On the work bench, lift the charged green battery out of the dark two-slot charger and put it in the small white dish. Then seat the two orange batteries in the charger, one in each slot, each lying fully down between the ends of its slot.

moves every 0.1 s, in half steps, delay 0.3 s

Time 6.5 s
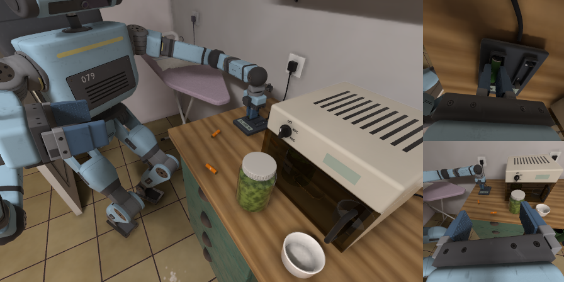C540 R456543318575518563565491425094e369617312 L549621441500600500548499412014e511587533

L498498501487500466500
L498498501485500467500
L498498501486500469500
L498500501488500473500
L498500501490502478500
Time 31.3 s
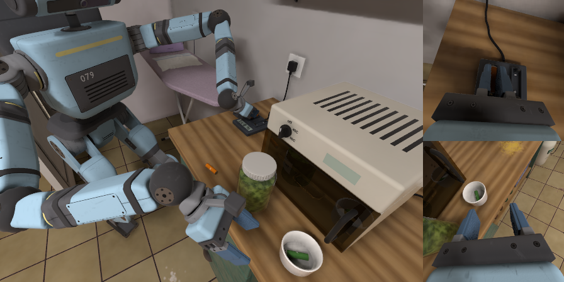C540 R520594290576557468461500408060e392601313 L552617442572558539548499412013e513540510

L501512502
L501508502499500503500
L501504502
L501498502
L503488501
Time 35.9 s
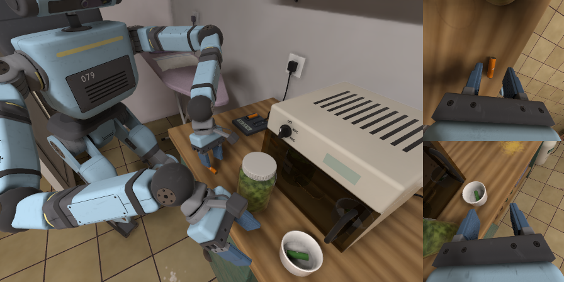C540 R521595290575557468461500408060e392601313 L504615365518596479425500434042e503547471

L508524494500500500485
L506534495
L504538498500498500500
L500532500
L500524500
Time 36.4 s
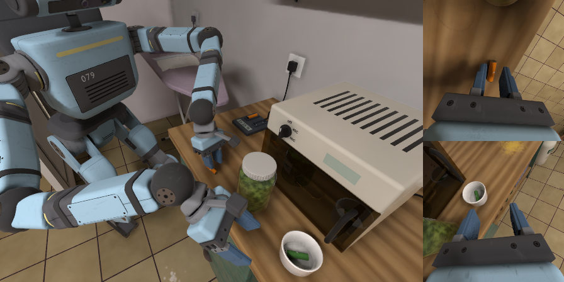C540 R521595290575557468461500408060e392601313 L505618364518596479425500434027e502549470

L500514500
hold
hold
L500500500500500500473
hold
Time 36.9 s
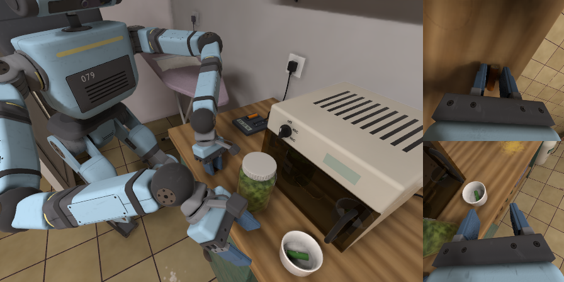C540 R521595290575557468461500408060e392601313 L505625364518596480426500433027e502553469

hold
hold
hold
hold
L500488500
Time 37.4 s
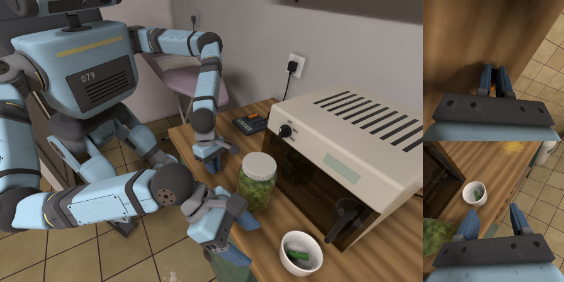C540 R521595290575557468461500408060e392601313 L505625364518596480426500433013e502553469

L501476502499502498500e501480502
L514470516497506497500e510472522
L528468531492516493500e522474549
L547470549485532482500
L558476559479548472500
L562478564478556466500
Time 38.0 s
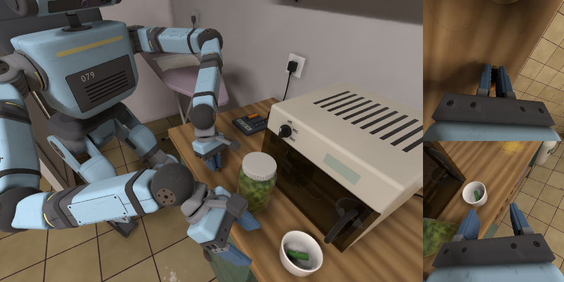C540 R521595290576557468461500408060e392601313 L506621365519596478424500435013e503550472

L561480567481558463500
L563484570492558468500e521486603
L562486573506556475500e512484589
L557488571520554486500
L551492569531554495500
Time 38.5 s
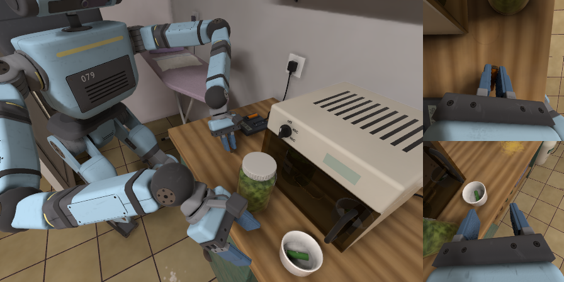C540 R521595290575557468461500408060e392601313 L521614381527583452405515473013e513545499

L552492571533558500500
L554494574535564504500
L555492576532568507500
L554492574527570512500
L553492573523566512500
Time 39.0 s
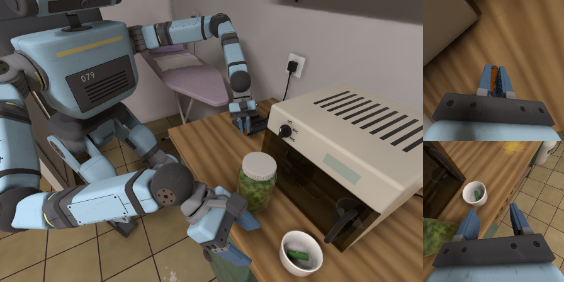C540 R521595290575557468461500408060e392601313 L537611401511589457407525528013e515544516

L550494572517562514500
L541496561512546512500
L532502545507526506500
L516506526503512503500
L505508511
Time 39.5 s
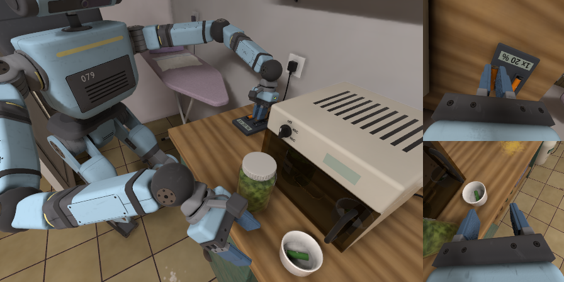C540 R521595290575557468461500408060e392601313 L551608422481596481442504581013e515550519

L500506504
hold
hold
hold
hold
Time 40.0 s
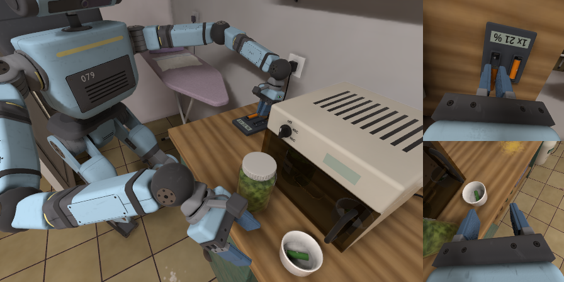C540 R521595290575557468461500408060e392601313 L556610428475596487452500588013e516552519

hold
hold
L492504497
L484512494
L484520494
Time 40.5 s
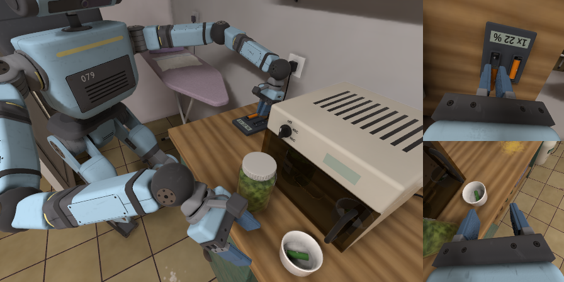C540 R521595290575557468461500408060e392601313 L556610428475596487452500588013e516552519

L487526495e500506500
L493528499e501506497
L497528499
L500528500
L500526500
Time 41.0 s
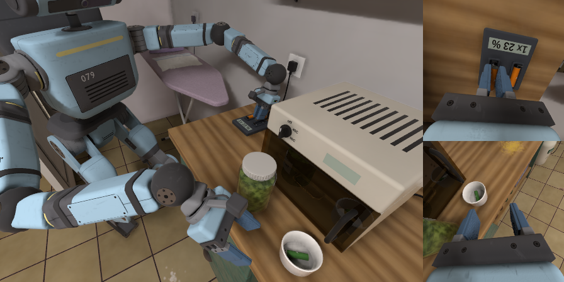C540 R521595290575557468461500408060e392601313 L552614427476596487452500588013e516553520

L500526500
L500526500
L500524500
hold
hold
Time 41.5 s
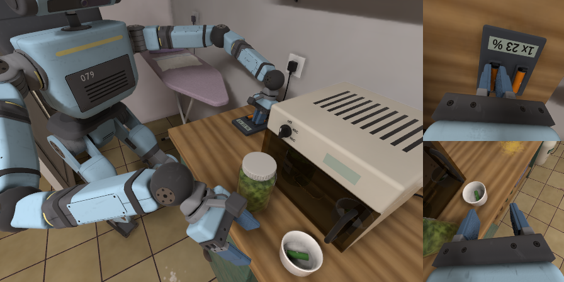C540 R521594290576557468461500408060e392601313 L552619427476596487452500588013e516555519

L500520500501500502510
L500516500501500502506
L500512500
L500508500
L500502500
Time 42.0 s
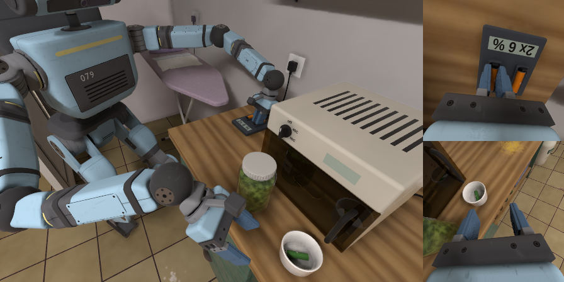C540 R520594290576557468461500408060e392601313 L552619427477596487452500588020e516555519

L500498500
L499488503
L497478503
L494482511
L490492518
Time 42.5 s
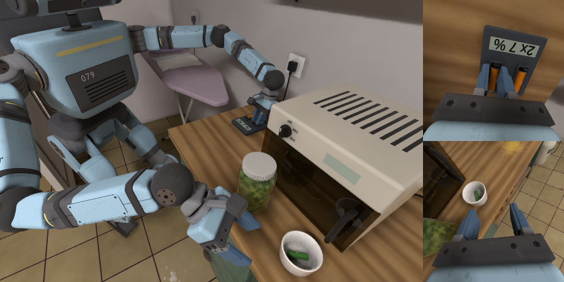C540 R521595290575557468461500408060e392601313 L552619427476596487452500588019e516555519

L493508514
L496520506
L498526501
L500528500
L500530500
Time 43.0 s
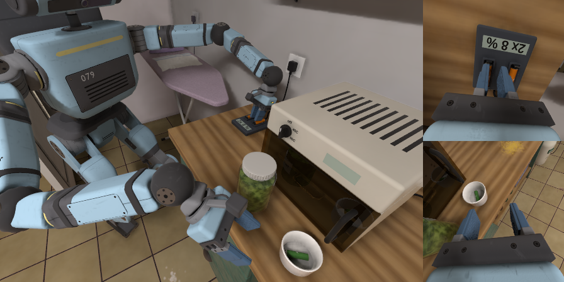C540 R521594290575557468461500408060e392601313 L551617430476596487452500588019e516554523

hold
hold
hold
L499518503
L499504503502500504500
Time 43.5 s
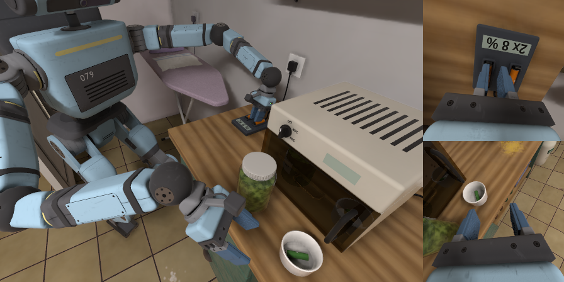C540 R520594290576557468461500408060e392601314 L550618430477596486452501588019e516555523

L497484503501500502500e500486504
L494464505497500497509e499476516
L486454508490500487500e496470539
L480460514485500476524
L478468514481500473500
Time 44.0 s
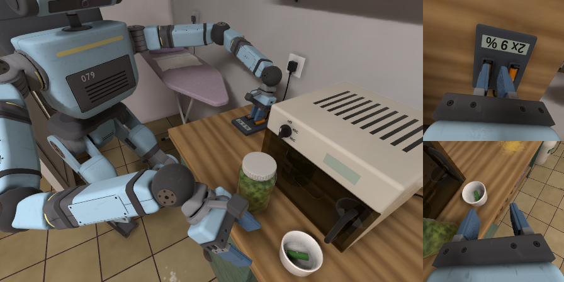C540 R521595290575557468461500408060e392601313 L550616431477596486452501588019e516553524

L476470515481500473538
L474470516481500473500
L473470517483500473540
L473472517483500473530
L474474516484500474500
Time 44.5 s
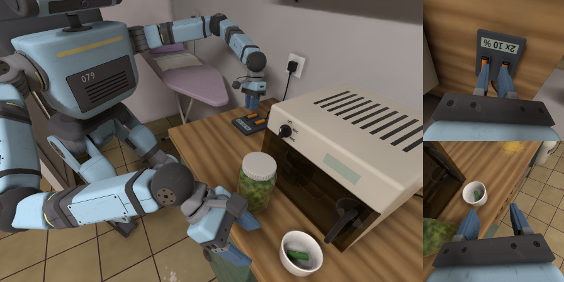C540 R521595290575557468461500408060e392601313 L544605434499596471455526586029e513546539

L476476515487500477500
L478478514489500481500e486488533
L484484509492500488500
L492490506
L497496503
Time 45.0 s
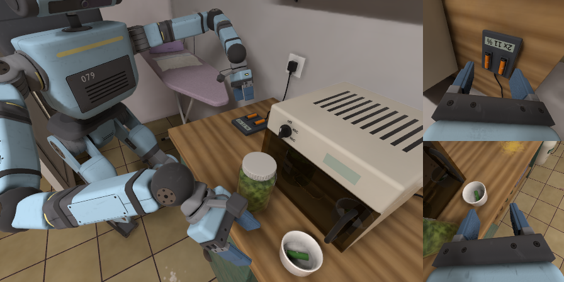C540 R521595290575557468461500408060e392601313 L537598439522588458464548580070e509543555

hold
hold
hold
hold
hold
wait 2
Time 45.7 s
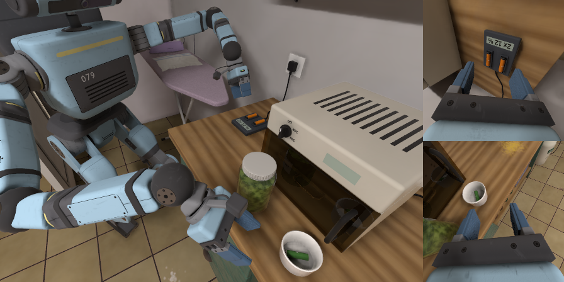C540 R521595290575557468461500408060e392601313 L535596440525586456466551579070e507542558

hold
hold
hold
hold
hold
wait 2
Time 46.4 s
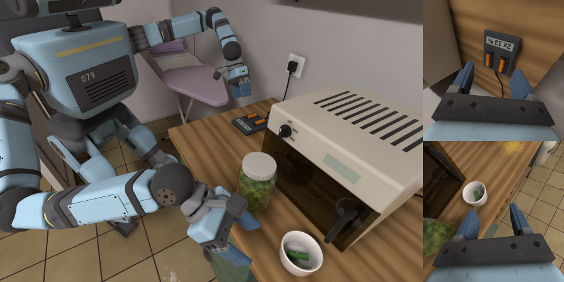C540 R521595290575557468461500408060e392601313 L535596440525586456466551579070e507542558

hold
hold
hold
hold
hold
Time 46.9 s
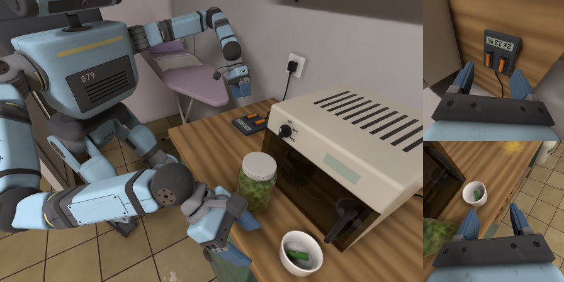C540 R521595290575557468461500408060e392601313 L535596440525586456466551579070e507542558

done
